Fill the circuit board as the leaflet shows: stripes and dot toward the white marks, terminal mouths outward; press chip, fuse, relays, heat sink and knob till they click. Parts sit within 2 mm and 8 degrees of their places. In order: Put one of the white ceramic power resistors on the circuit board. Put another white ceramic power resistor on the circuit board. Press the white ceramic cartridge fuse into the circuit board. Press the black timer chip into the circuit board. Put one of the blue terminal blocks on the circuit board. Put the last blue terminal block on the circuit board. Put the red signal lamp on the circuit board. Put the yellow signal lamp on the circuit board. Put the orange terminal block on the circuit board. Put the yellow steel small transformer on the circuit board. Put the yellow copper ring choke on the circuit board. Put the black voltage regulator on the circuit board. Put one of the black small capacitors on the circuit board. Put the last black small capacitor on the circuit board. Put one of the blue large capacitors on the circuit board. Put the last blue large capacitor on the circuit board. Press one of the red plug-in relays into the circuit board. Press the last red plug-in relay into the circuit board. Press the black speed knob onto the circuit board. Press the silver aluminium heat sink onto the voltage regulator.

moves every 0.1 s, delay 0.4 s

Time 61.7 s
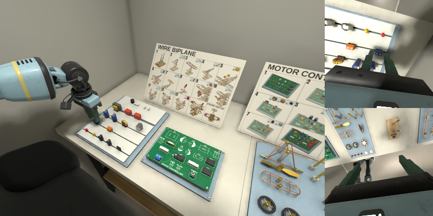C541 R622543243500600500585500447110e611493168 L425616362500600500415500552032e376545305 E531541

L500503500
hold
L500500500500499500482
hold
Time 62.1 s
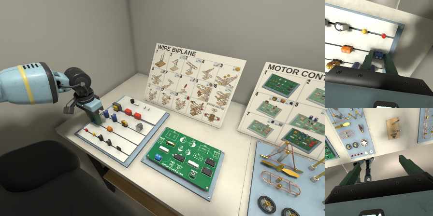C541 R622543243500600500585500447110e611493168 L425620362500600500415500552032e377545306 E531541

hold
hold
hold
L500500500500500500493
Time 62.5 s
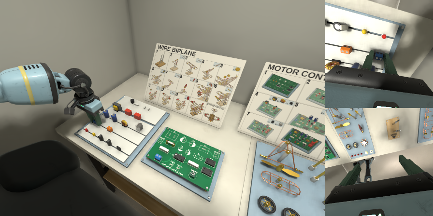C541 R622543243500600500585500447110e611493168 L425621362500600500414500552019e377545306 E531541

L500500500500500500504
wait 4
L501490500500501500500
L504479498500503500500
L517472493500511500500
L532472488500520500500
L544480485500527500500
L550491482500531500500
